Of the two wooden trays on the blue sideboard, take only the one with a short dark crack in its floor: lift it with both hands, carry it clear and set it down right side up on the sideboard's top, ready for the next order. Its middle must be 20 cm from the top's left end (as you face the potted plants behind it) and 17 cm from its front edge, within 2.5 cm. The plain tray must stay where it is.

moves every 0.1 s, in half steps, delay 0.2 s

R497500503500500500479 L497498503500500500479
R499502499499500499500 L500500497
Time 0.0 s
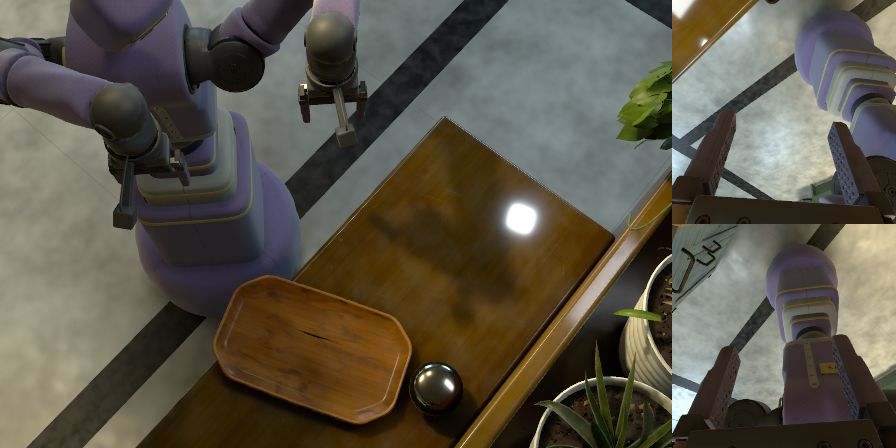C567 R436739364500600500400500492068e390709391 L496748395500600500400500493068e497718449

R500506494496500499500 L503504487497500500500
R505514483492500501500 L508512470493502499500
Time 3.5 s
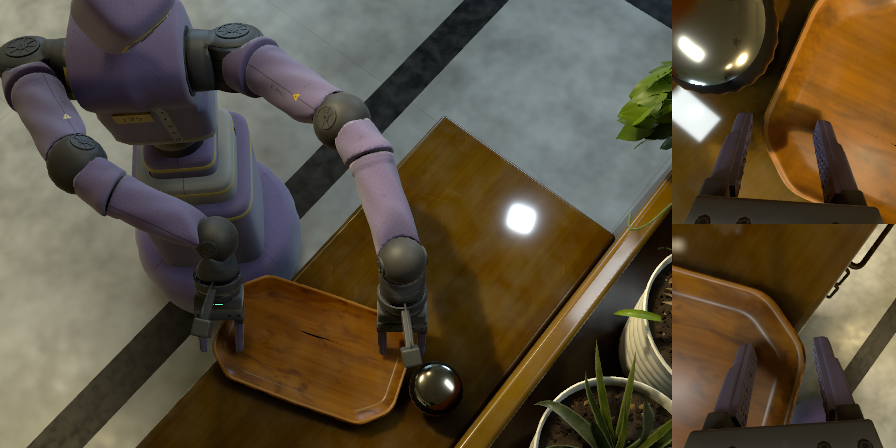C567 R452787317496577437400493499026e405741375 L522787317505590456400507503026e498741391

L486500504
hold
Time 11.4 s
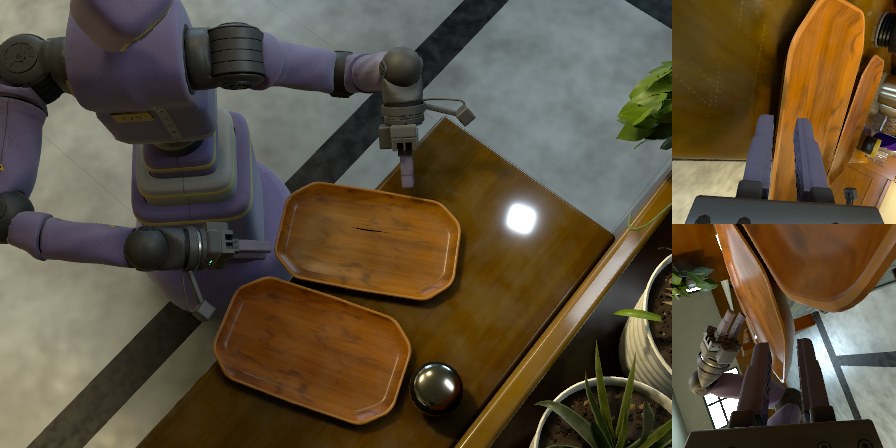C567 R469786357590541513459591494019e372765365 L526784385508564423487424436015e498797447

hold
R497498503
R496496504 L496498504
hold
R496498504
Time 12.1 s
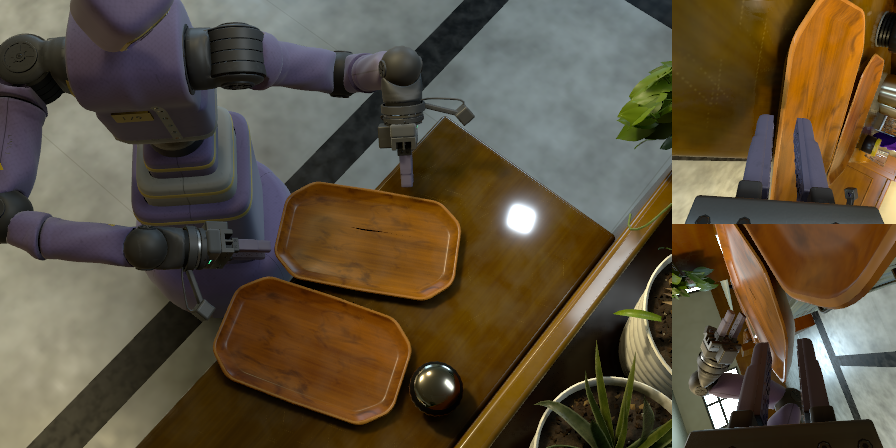C567 R469786357590541513459591493019e371765364 L526784385508564423487424436015e498797448

R502504504501500499500 L502504494500500500497
R505508507 L506510487
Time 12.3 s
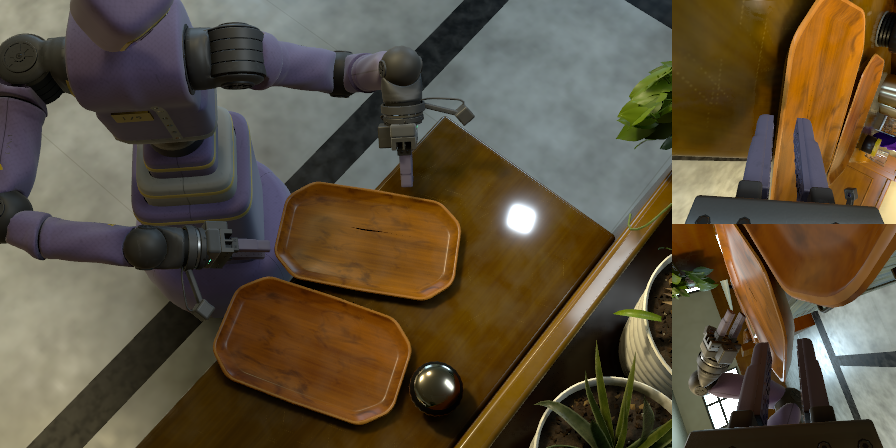C567 R469786357590541513459591494019e371765364 L526784385508564423487424436015e498797448

R510508506500500497500 L502512486
R516508506 L496512486
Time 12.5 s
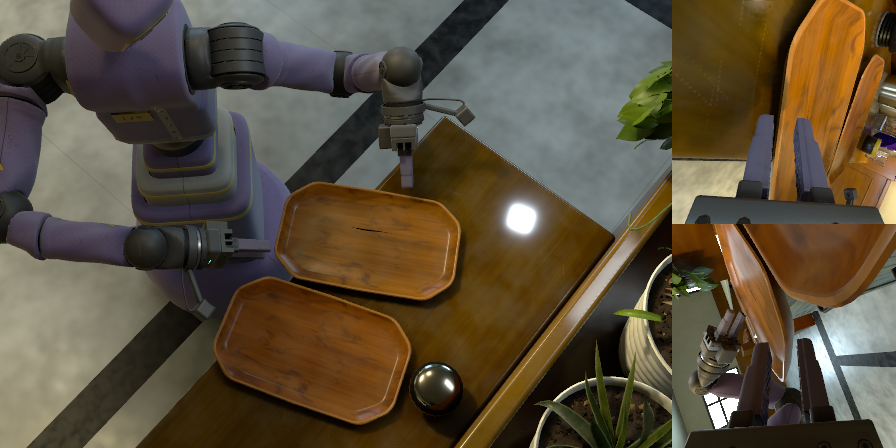C567 R470787358590541513460591494019e372766365 L526785384507564423487424436014e498797447

R516506506500500500500 L494510486
R514504505 L495508488
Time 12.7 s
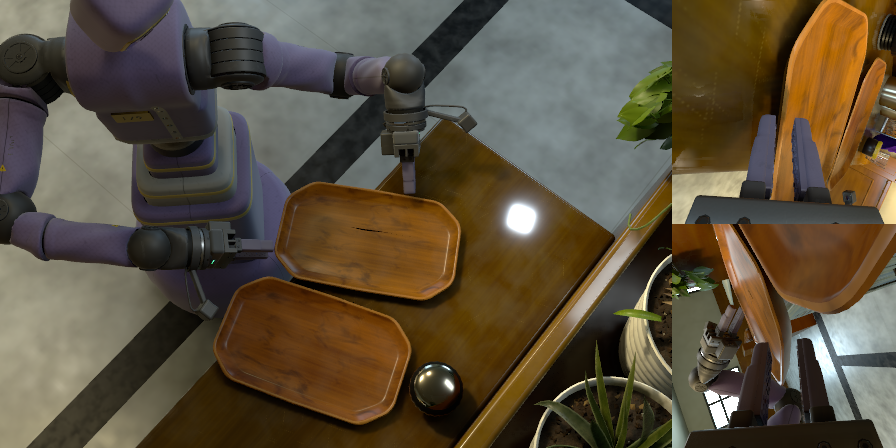C567 R472788358591540513461592494019e374767365 L526787381508564423487424436012e498798447

R510502504 L495504490
R504500504 L497500495
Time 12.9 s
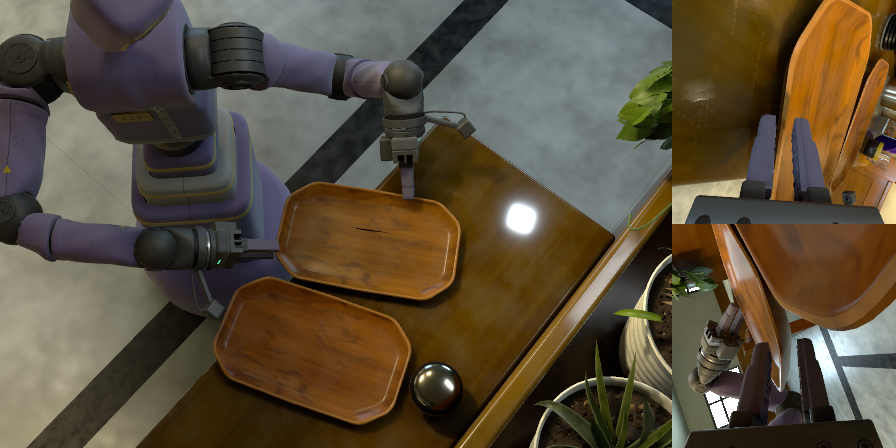C567 R473789358591540513460592494019e376767365 L526788380508564423488424436012e497798446

R500500503
hold
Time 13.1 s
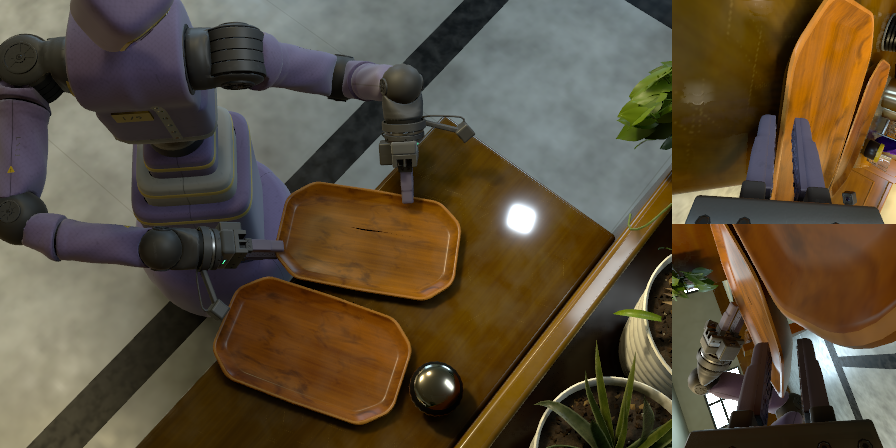C567 R474789358591540513460592494019e377767365 L526789379508564423488424436012e498798446

R499498501
R499498501500500500481 L497500500499500499488
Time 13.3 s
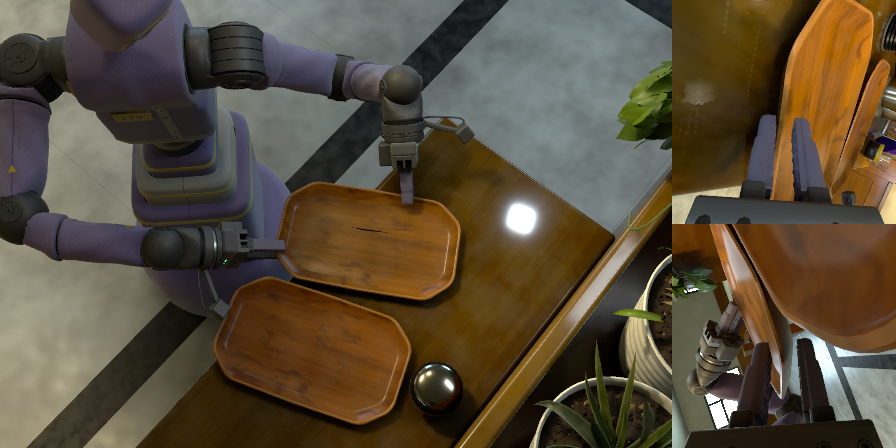C567 R475789358591540513460592494019e377768365 L526789379508564423487424436012e498798446

hold
hold
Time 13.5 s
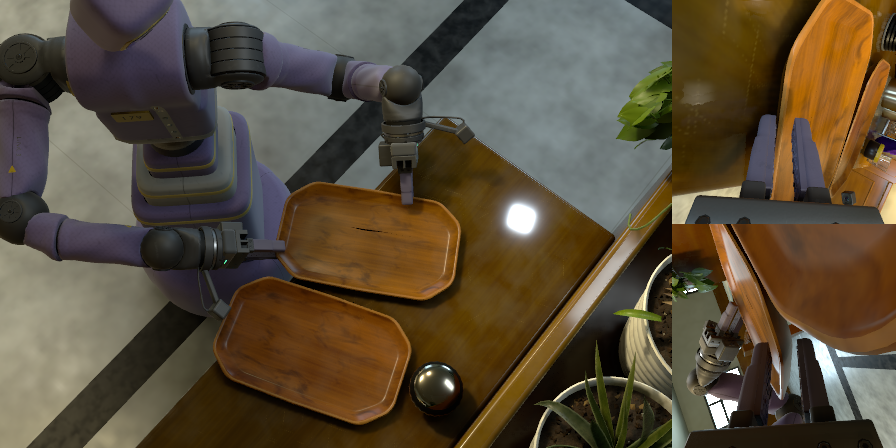C567 R475789358591540513460592494019e377768365 L526789379508564423487424436012e498798446

hold
hold
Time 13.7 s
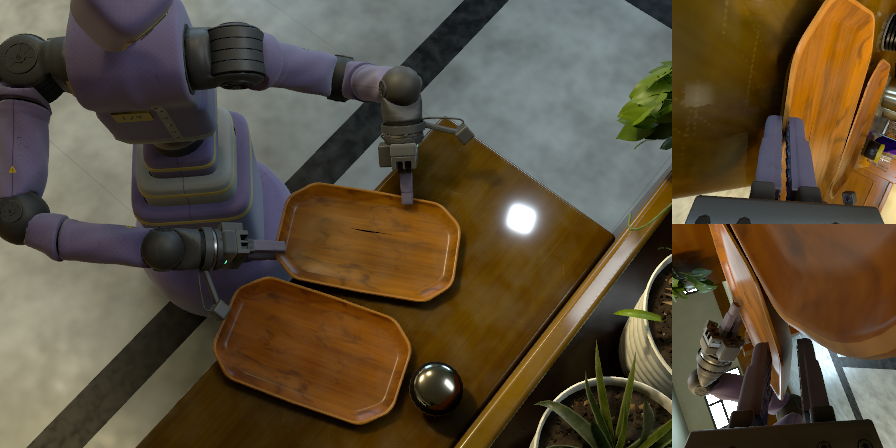C567 R475789358591540513460592494012e377768365 L526789379508564423487424436003e497799446

hold
L499498501
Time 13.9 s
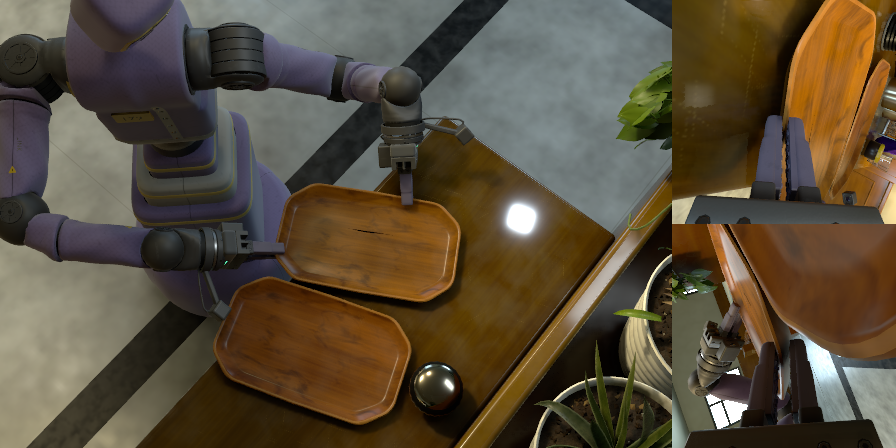C567 R475790358590541513460591495008e377767365 L526789379508563423487424436003e497799446

hold
hold
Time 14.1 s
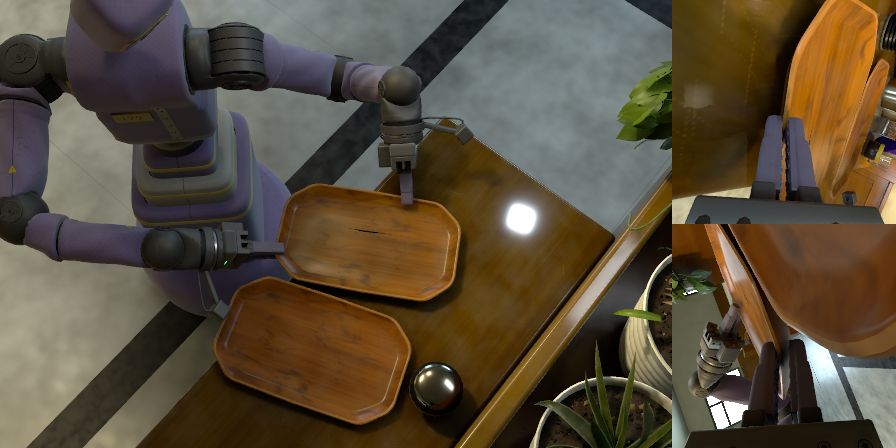C567 R475789358590541513459591495008e377767365 L526789379508563423487424436003e497799446

L499498501501500501500
hold
R498496506
hold
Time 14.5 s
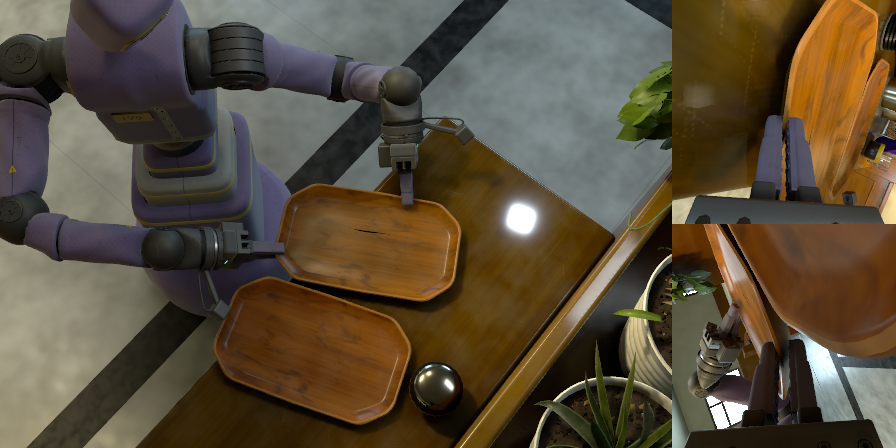C567 R475790358590541513459591495008e377767365 L526789379508563423486424436003e497798446

L497498503
hold
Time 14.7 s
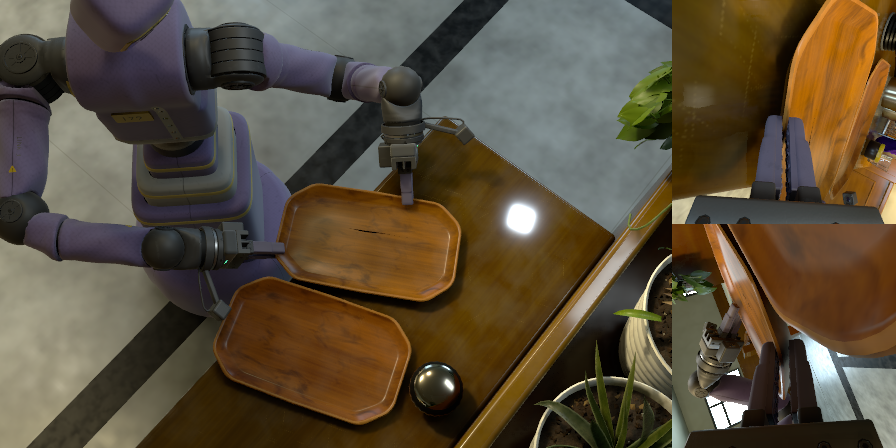C567 R475789358590541513459591495008e377767365 L526789379508563423486424436003e497798446

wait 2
R496492504 L499492501
R496484504 L499486501
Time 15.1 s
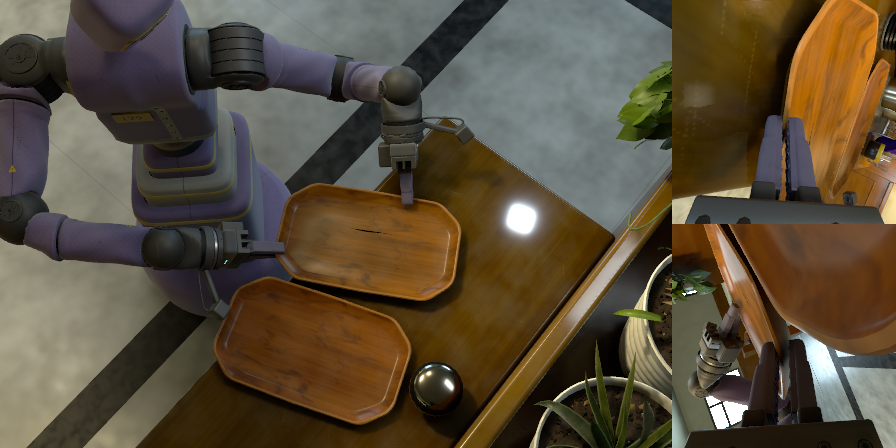C567 R475789358590541513459591495008e377767365 L526789379508563423487424436003e497799446

R496476504 L499478501
R498472506 L497474503
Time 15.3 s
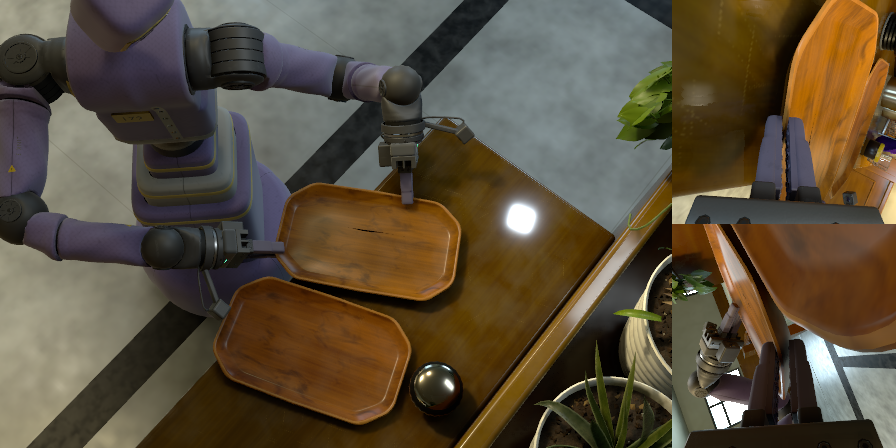C567 R475788358590541513459591495008e377766365 L526787379508563423486424436003e498798446

R498476506 L499476501
R496482504 L499482501
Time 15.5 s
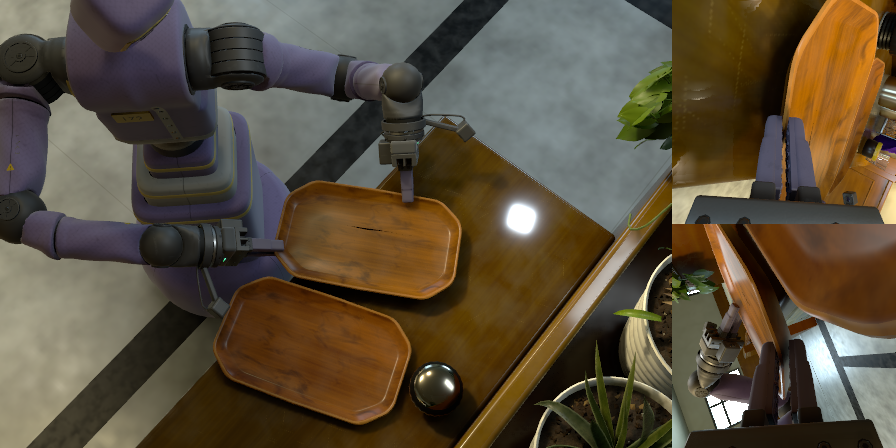C567 R475785358590541513459591495008e377764364 L526785379508563423487424436003e500796445

R496488504
hold
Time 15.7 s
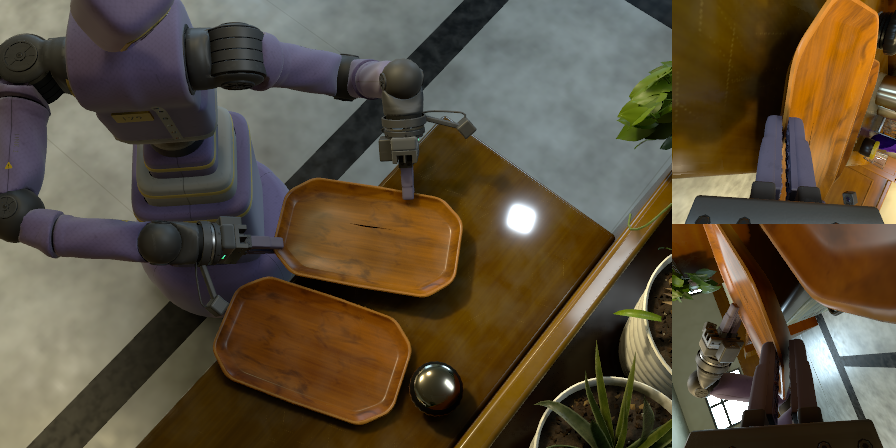C567 R475784358590541513459591495008e376763364 L526783379508563423486424436003e501795445

hold
hold
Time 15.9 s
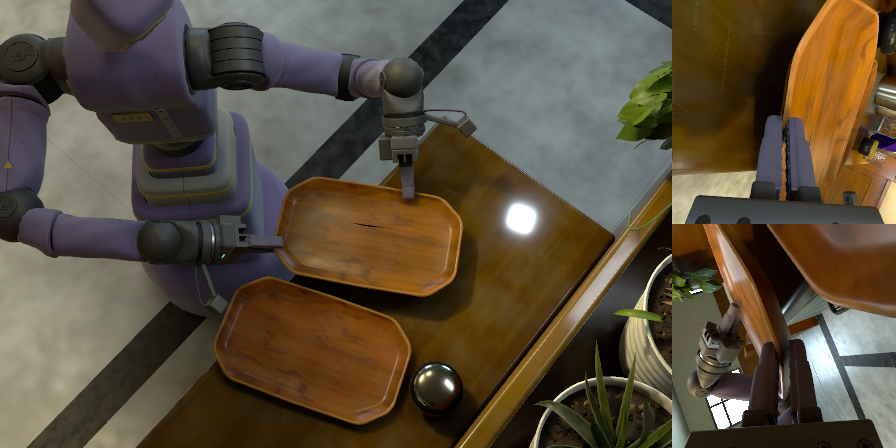C567 R475783358590541513459591495008e376763364 L526783379508563423486424436003e501795445

R510496506498500496500 L514498499501502501500
R527496508499504499500 L532498497501504501500
R546496511499508499500 L552500493500506503500
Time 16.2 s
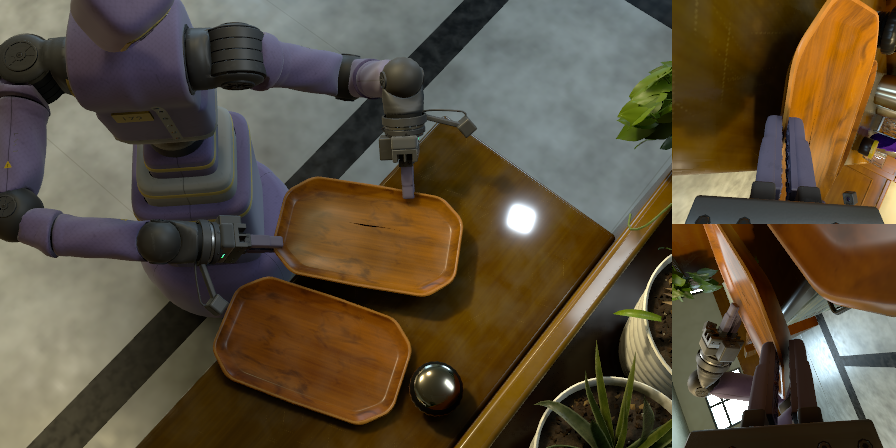C567 R475783359590541513459591495008e377763364 L526783379507563423486424436003e501795444

R559494512499510499500 L567500490500508503500
R566494516499510499500e570468514 L574500488500510500500
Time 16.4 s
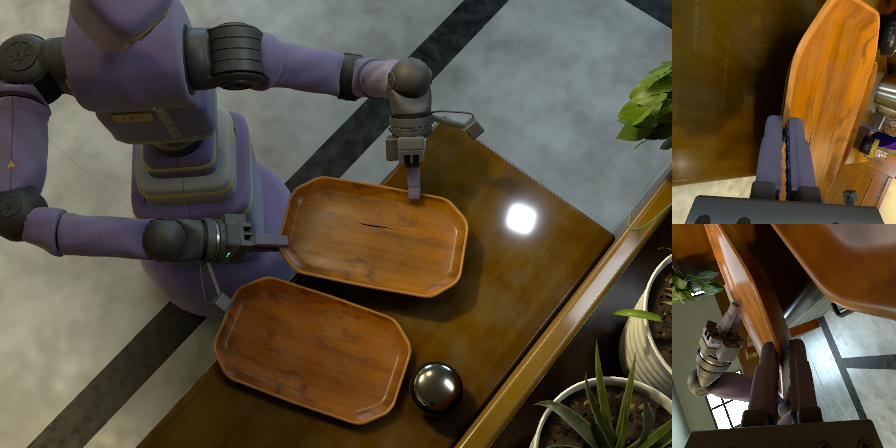C567 R479783359590541510459591496008e382760364 L531783378504564423485424437003e504792443

R566494516497512497500e573470520 L576500487500510500500
R563494516497512497500e571478525 L572500489500508500500
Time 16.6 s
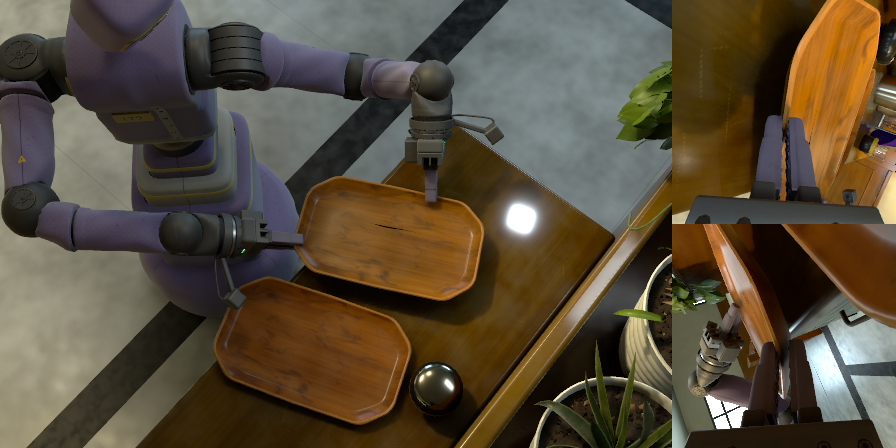C567 R486783360591542506458591498008e390755366 L539783376500563423482424438003e507788441

R558496516500510497500e567494527 L564502488500508500500
R548500516500508497500e558500528 L555504490500506500500
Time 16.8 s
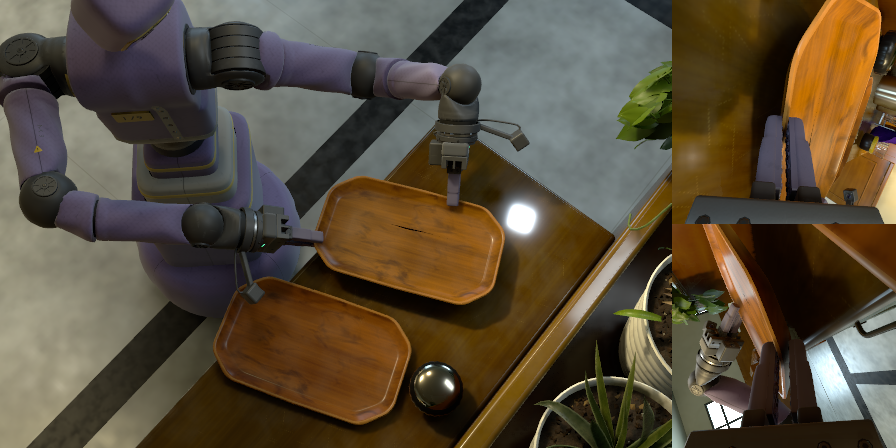C567 R494783361591542501458591500008e398752369 L547783375495563423479424439003e511782438

R539506513498506496500 L542508495501504499500
R525510511 L527514497
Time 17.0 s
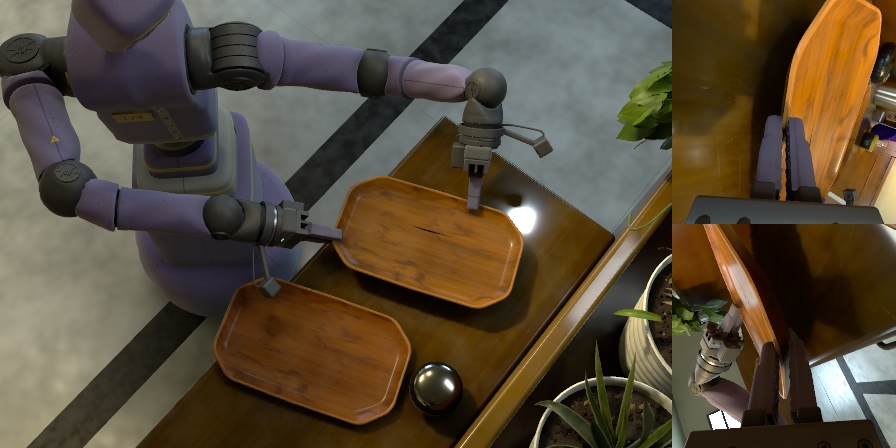C567 R501783362590543498457590502008e404751372 L554784373492563423477423440003e513775434

R510516509499502499500e517536507 L514518499
R503516508 L504516501
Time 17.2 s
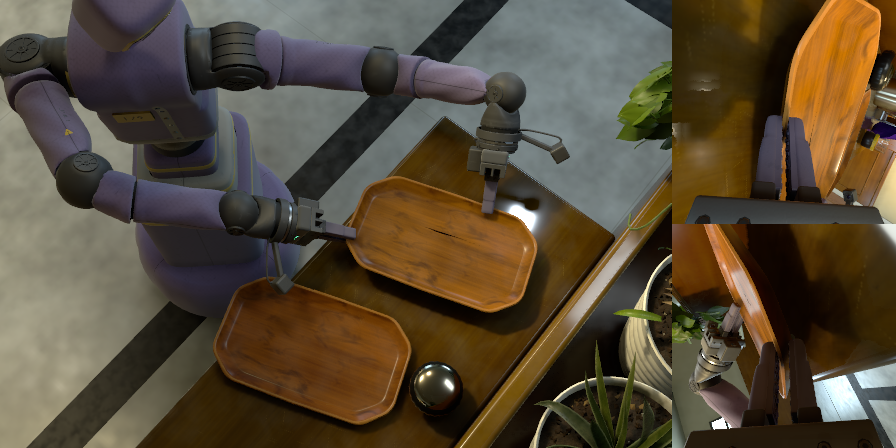C567 R505784362591542496458591503008e407752374 L559785372490563423476423441003e515772432

R496512507 L499514504500498500500
R493504507
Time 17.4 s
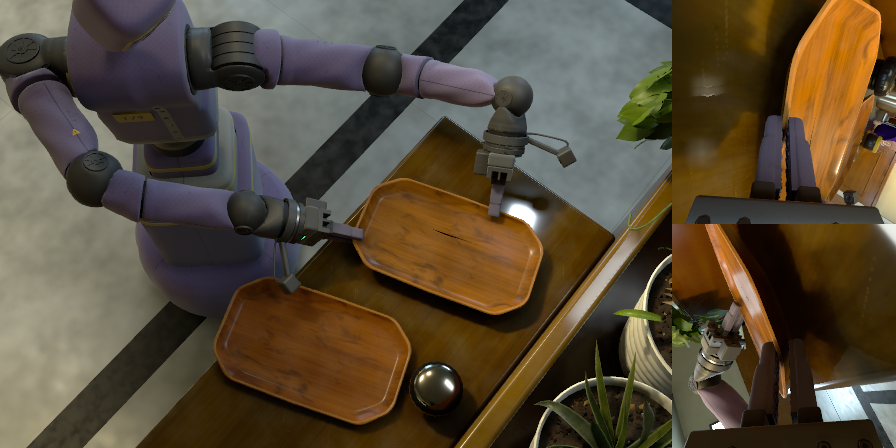C567 R506787362590543495457590503008e409755374 L561788372491563423475424440003e515771432

R493500507
hold
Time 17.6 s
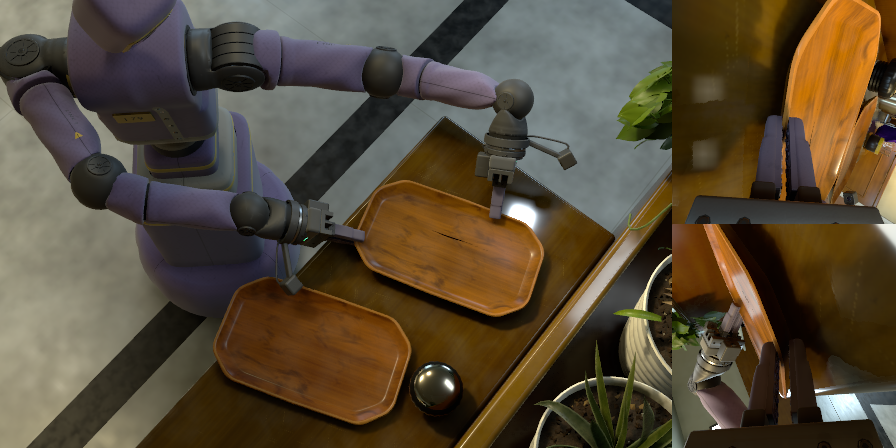C567 R507788363590543495457590503008e409755374 L561789372490563423476423441003e515772432

hold
R493498507500500500500
